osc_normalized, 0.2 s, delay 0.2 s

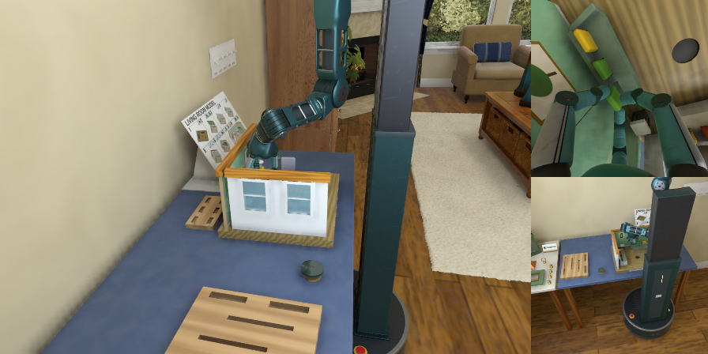R 281 109 111, 20 -16 -97, -47 85 -24, 25, tips 0 -25 152, 8 5 147, -23 13 152. Base. Camera -2 1139 631, 22 -87 -44, -97 -22 -5

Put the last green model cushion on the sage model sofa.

[0.008, 0.000, -0.032, -0.012, 0.008, -0.001, 0.86, 0.000, 0.000, 0.000, 0.000, 0.000, 0.000, 0.000, 0.000, 0.000, 0.000, 0.000, 0.000]
